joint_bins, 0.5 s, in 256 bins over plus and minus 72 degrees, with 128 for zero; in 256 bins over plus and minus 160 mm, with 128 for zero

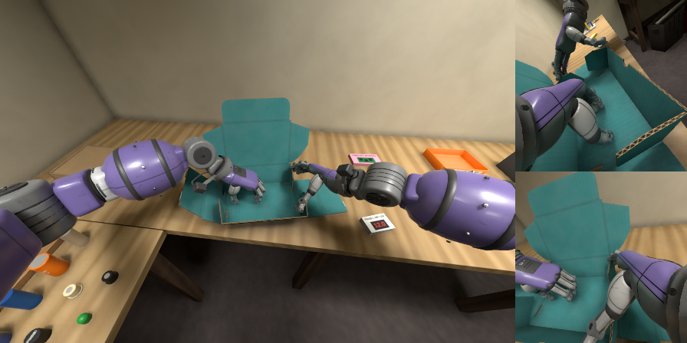R joints 80 65 -77 119 51 -30 86, 478 -104 75, -4 71 -70, 99 -4 -10, 96, tips 15 -37 106, 22 130 107, 4 131 107, -12 130 105. L joints 87 38 -77 96 88 -55 -35, 476 33 17, 0 -1 -100, -11 99 -1, 46, tips 16 -15 124, 21 -76 125, 4 -76 125, -12 -77 121. Torso joints 439. Base. Head 0 46. Camera 161 0 474, 69 0 -72, 0 -100 0

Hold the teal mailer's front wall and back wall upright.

124 131 129 133 123 128 131 255 128 128 128 127 128 128 128 127 128 128 128 128 128 128 128 128 128 128 128 83 128 128 128 128 128 128 128 128 128 128 128 128 128 128 128 128 128 128
